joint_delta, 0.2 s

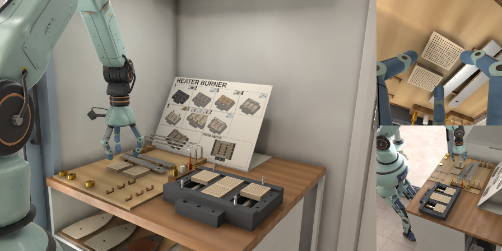R joints -25 33 100 -5 41 27, 451 212 66, -1 -1 -100, 100 1 -1, 70, tips 0 -44 147, 37 21 147, -37 21 147. Torso joints 291. Base. Camera -246 -577 405, 77 59 -24, 61 -79 2

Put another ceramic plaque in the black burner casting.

R493513495502489506501t500500500i500500500m500500500 B500500500
